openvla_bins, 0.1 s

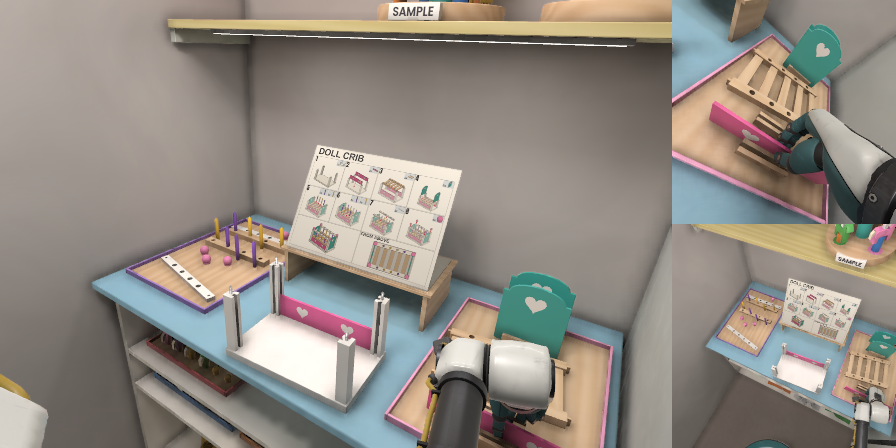R 263 324 672, -4 92 40, 58 -30 76, 1, tips 15 39 125, 24 56 126, 7 56 126, -10 40 64, -22 39 58. Base. Camera 601, 3 -92 -40

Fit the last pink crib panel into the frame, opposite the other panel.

128 121 125 128 128 128 1 128 128 128 128 128 128 128 128 128 128 128 127 128 128 128 128 128 128
